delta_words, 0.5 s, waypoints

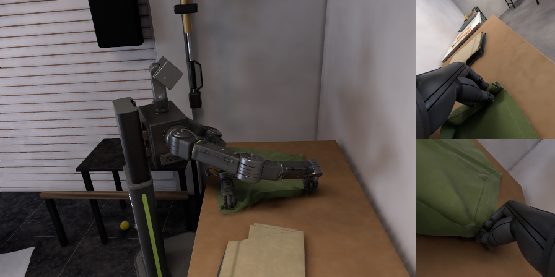R 378 873 1209, 1 100 3, 27 -4 96, 1, tips 12 30 105, 15 44 105, 4 44 106, -11 39 103, -24 40 92. L 12 869 1119, 1 99 -16, -9 16 98, 0, tips 12 -34 106, 17 -46 106, 4 -43 106, -11 -38 103, -23 -40 92. Base. Camera 888, -3 43 90, 100 8 0

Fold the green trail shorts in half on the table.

R right 1 up 19 away 10 cw 1 close 1t504527488i501487494m500492496r500500500l500501500 L left 11 up 31 away 26 cw 2t503471487i499517493m500509495r500499500l500499500 B500500500
